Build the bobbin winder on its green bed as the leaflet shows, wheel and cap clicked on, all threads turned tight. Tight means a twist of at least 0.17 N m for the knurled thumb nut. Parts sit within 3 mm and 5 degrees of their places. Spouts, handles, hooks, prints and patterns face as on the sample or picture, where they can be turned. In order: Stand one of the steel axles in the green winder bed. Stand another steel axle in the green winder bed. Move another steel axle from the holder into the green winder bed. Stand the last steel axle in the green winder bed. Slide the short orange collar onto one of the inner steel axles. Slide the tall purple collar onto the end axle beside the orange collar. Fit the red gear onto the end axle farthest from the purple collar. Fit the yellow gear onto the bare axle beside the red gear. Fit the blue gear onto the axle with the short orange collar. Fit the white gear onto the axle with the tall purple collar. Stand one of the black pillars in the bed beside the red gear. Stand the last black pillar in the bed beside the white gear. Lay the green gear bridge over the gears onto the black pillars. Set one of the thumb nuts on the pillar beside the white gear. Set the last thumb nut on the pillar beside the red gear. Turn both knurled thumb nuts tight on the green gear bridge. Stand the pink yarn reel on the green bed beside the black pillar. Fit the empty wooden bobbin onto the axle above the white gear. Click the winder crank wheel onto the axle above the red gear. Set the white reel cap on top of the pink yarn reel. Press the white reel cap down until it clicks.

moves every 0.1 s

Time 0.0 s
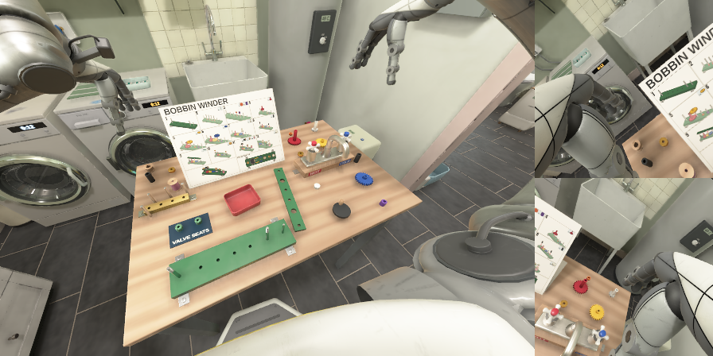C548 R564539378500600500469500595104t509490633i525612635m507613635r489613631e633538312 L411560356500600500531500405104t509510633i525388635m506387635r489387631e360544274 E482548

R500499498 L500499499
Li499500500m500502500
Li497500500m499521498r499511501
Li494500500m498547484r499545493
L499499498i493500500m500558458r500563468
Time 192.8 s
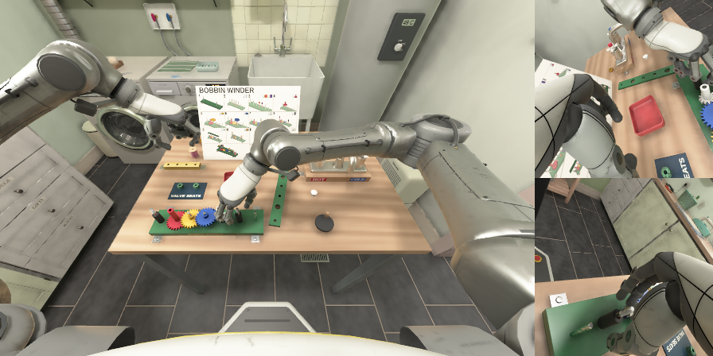C548 R479610319489599508424497435046t514520634i526582635m507582635r489544571e589560333 L442581351500600500403500474029t514481623i517419623m507453580r490457571e359558289 E500548

R509460507498520498500 L553513509500508500500t500499500i500501500
R516469513497519498500 L551516511501508500500t500499498i499498501
R523484520497519498500 L549521514501509499500i500499500m500500501
R529500526498520498500 L547524516501509499500
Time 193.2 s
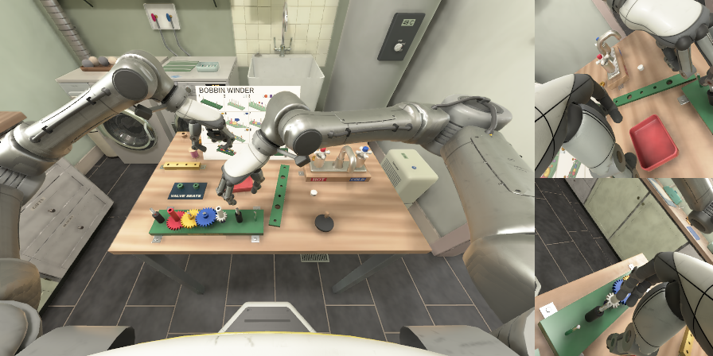C548 R485598325495600507408498460046t513520634i526582635m507582635r489543571e597551331 L463588357499600500401499486028t515480622i516419624m507453580r490457571e373566306 E500548

R533514530498522499500 L546525517501509499500
R535523531497523499500 L545526517501509500500
R535527531497524499500e531513481 L545527517501509500500
R534528531497525498500 L544527518501508499500
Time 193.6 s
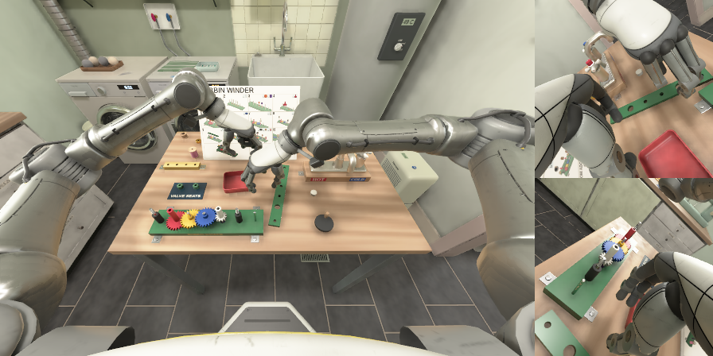C548 R498606338498600503400498492046t513520634i526582635m507582635r489543571e610555323 L482598364499600500400499500028t515480622i517419623m507453581r490457571e389573318 E500548

R531528529497523499500 L543527518501508499500e542511521
R527527525498518499500 L543527518500509500500
R519522517499510500500 L543527518501509500500
R511516509 L542527517501508499500
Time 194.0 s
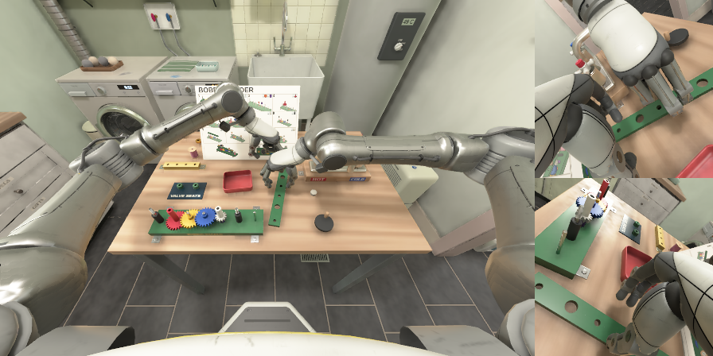C548 R509617349499600499402500518046t513520634i526582635m507582635r489543571e618560317 L500610372499600499401499513028t515480622i517418623m507453581r490457571e408577327 E500548

R504508503 L539528516501505499500
L535526515501502499500
L524522511
L513516506
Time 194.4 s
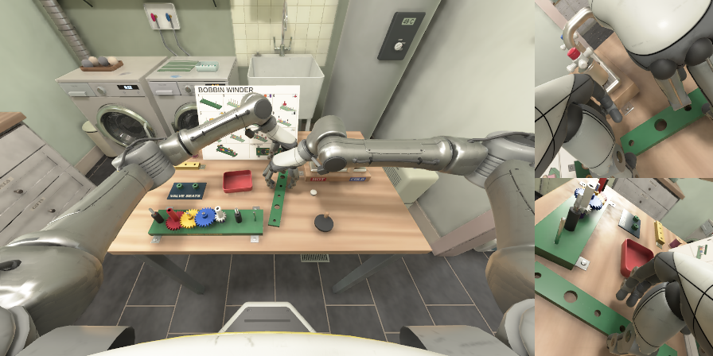C548 R511619350499600500402499518046t513520634i526582635m507582635r489543571e618562317 L515620378499600499402499518028t515480622i517418623m507453581r490457571e424580330 E500548

L504509502
hold
L498500500
hold
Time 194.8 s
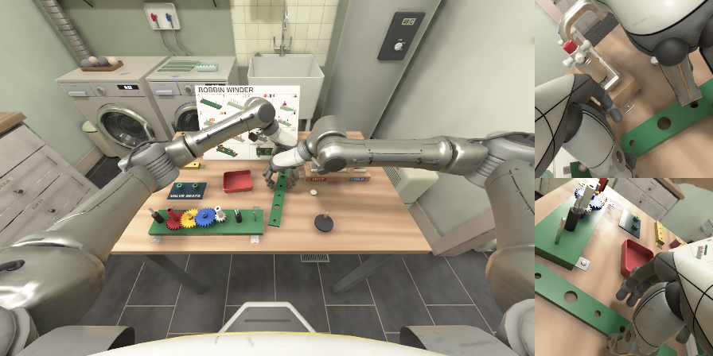C548 R511619350499600500402499518046t513520634i526582635m507582635r489543571e618562317 L516623379500600500402500518028t515480622i517418623m507453581r490457571e426581330 E500548

hold
hold
R499499499 L498499499
R498499499
hold
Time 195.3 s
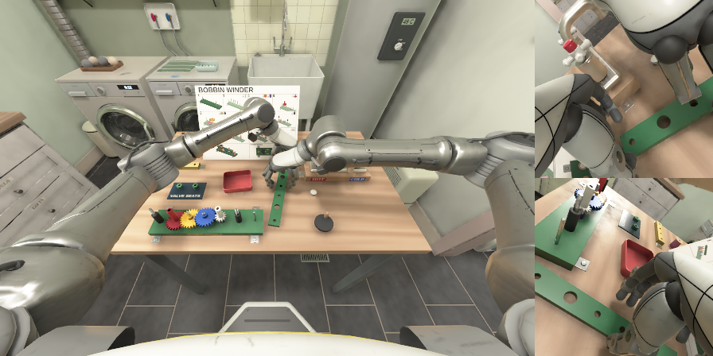C548 R510619350499600500402499518046t513520634i526582635m507582635r489543571e618562317 L516623379500600500402500517028t515480622i517418623m507453581r490457571e425581330 E500548

hold
hold
Re498489503
Re496471506
Re494461508
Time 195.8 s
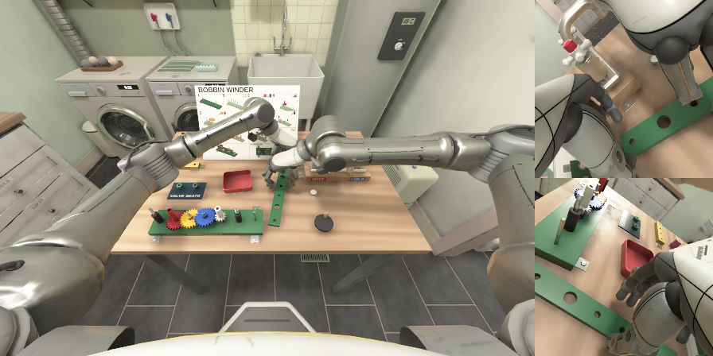C548 R510619350499600500402499518046t513520634i526582635m507582635r489543571e617556318 L516623379500600500402500517028t515480622i517418623m507453581r490457571e425581330 E500548

Re493459506
Re490459506 L499499499
Re487460506
R499498499e485461506
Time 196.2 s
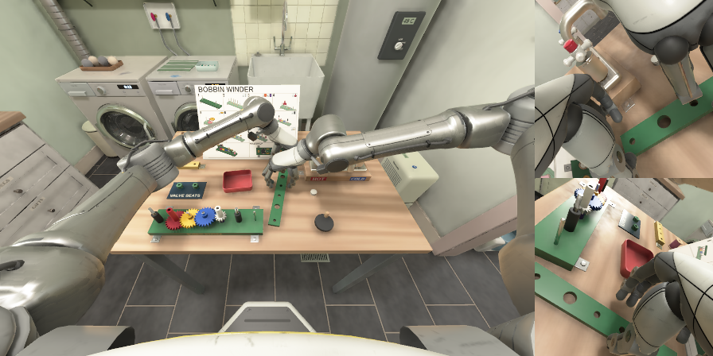C548 R510619350499600500402499518046t513520634i526582635m507582635r489543571e614539320 L516622379500600500402500517028t515480622i517418623m507453581r490457571e425581330 E500548

Re484463505
Re486474504
hold
hold
